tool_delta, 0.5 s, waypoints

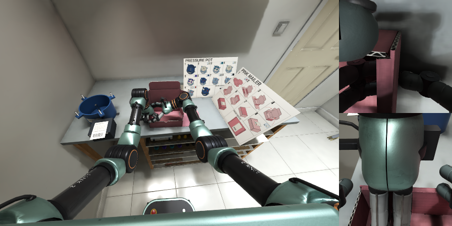R -119 536 475, -91 41 -10, -13 -3 99, 100, tips 0 -59 146, 12 58 147, -12 57 146. L -130 612 471, 10 99 1, -99 10 -5, 10, tips 0 12 128, 12 -16 132, -12 -16 131. Base. Head -3 48. Camera 1422, 0 74 67, 100 0 0

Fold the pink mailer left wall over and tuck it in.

R488498504502498506504t500499500i500500500m500508499 L498500501501500500506t500505501i500499499m500499500 B500500500 E504500
